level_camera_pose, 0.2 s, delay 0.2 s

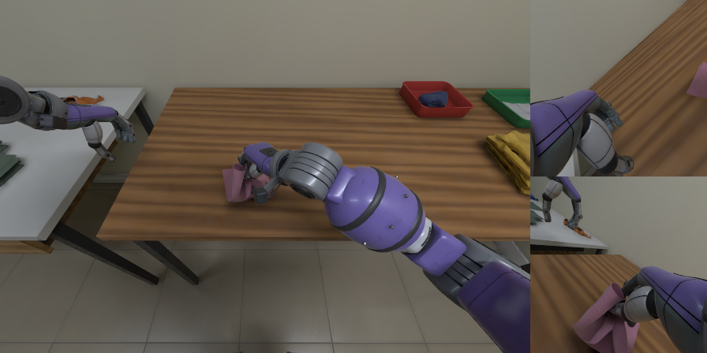R -40 397 312, -29 95 14, -42 -26 87, 0, tips 24 56 121, 22 68 125, 7 46 123, -12 50 119. L -348 343 362, 0 100 0, -22 0 -97, 50, tips 15 -15 124, 21 -79 125, 4 -80 126, -13 -80 121. Base. Head 0 52. Camera 507, 0 78 62, 100 0 0
R490599328471595514458474587000t500500500i500500500m500500500r500500500 L413586340500600500478500403050t500500500i500500500m500500500r500500500 B500500500 E500500

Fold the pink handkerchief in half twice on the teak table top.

R491599323484594532475465590000t497531478i498477492m498494497
